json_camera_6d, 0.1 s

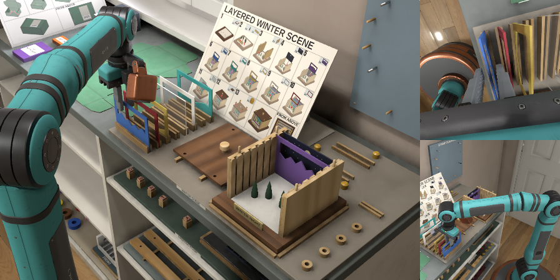R -225 -97 1435, 0 82 58, 76 -38 53, 22. Base. Camera 875, -1 -81 -58
{"arm": {"position": [-0.225, -0.097, 1.435], "rotation": [-0.648, -0.439, 0.623, 0.762, -0.377, 0.526], "gripper": 0.022}, "base": [0.000, 0.000, 0.000]}

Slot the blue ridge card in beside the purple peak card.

{"arm": {"position": [-0.224, -0.096, 1.435], "rotation": [-0.648, -0.442, 0.621, 0.762, -0.379, 0.525], "gripper": 0.022}, "base": [0.000, 0.000, 0.000]}
